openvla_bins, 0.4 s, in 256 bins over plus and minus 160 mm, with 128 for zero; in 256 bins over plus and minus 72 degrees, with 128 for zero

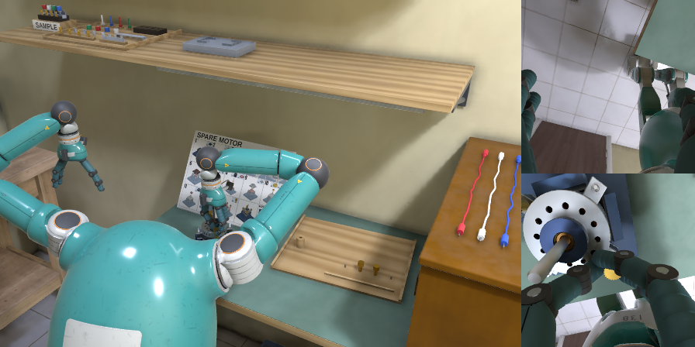R -137 167 1488, 5 89 45, 77 25 -59, 1, tips 0 -12 144, 12 -6 141, -12 17 148. L -563 34 1497, 0 89 46, 98 10 -20, 126, tips 0 75 145, 12 -74 147, -12 -74 147. Camera 1815, 0 -89 -46

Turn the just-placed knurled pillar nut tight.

127 128 127 127 86 106 57 128 120 129 128 152 131 128 134 127 128 128 128 128 128 128 255 128 128 128 128 128 128 128 128 128
